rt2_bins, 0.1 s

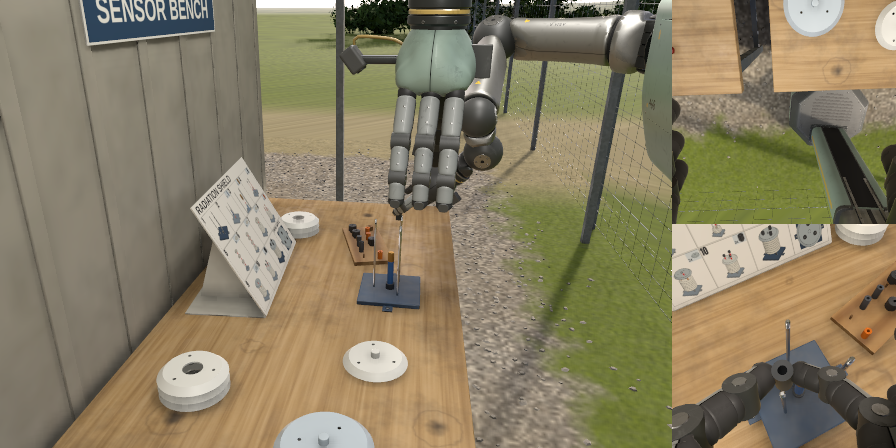R 555 -222 238, 71 -23 -67, -28 -96 4, 8, tips 0 -14 144, 23 78 145, 0 11 146, -23 78 145. L 448 353 496, 0 0 -100, 0 -100 0, 126, tips 0 76 145, 23 -74 147, 0 -74 147, -23 -74 147. Base. Camera 397 915 660, 25 -89 -38, -96 -26 0

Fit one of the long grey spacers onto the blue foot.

0 127 129 126 129 128 128 255 128 128 128 128 128 128 128 128 128 128 128 128 128 128 128 128 128 128 0 128 128 128 128 128 128 128 128 128 128 128 128 128 128 128
